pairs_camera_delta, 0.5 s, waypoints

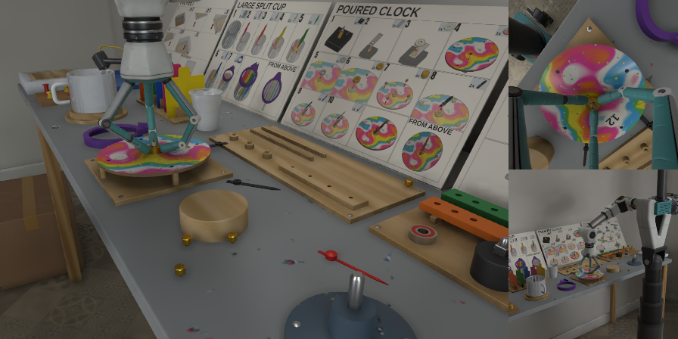R -169 -12 715, 0 92 39, 70 -28 66, 19, tips 0 -16 167, 14 7 167, -13 9 167. Camera 284, 0 -92 -39

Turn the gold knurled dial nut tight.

position x=-1 y=+0 z=+0 rotation rx=-0.3 ry=+22.8 rz=+9.9 grip=-15 thumb thumb_x=+0 thumb_y=+16 thumb_z=-9 index index_x=-20 index_y=-10 index_z=-12 middle middle_x=+16 middle_y=-13 middle_z=-12
